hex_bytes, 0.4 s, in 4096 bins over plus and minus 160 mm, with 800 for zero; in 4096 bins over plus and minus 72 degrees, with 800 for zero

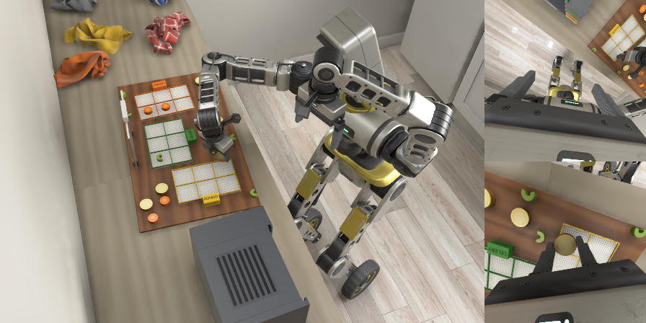R -73 1261 1051, 15 98 16, 72 0 -69, 41. L 178 901 825, 0 100 0, -64 0 77, 110. Base. Camera 1330, 0 78 63, 100 0 0

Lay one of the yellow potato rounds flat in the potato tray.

77688E8697FB7FD81AA73800800800800800800000800800800
